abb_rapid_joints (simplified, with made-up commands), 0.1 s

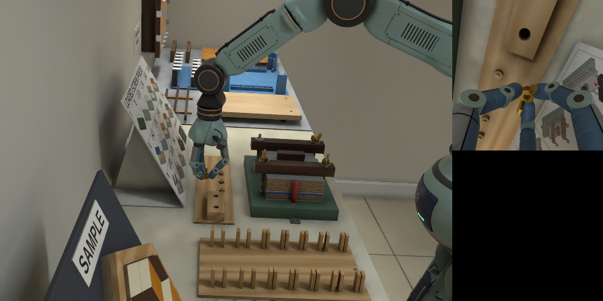R joints 4 58 70 0 48 -3, 627 -40 53, 1 0 -100, 100 -2 1, 13, tips 0 -16 146, 12 7 145, -12 7 145. Torso joints 321. Base. Camera 471 1237 671, 8 -92 -40, -99 -11 7
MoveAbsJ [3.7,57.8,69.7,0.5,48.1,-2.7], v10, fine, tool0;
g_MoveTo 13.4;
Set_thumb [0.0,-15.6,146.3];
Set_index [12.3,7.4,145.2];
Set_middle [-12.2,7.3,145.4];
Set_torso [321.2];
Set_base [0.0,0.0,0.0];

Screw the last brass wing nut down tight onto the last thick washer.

MoveAbsJ [7.4,50.1,78.5,0.7,47.6,1.0], v400, fine, tool0;
g_MoveTo 0.4;
Set_thumb [0.0,-7.9,143.0];
Set_index [4.9,2.3,141.1];
Set_middle [-5.1,1.6,141.5];
Set_base [-0.1,0.1,0.0];
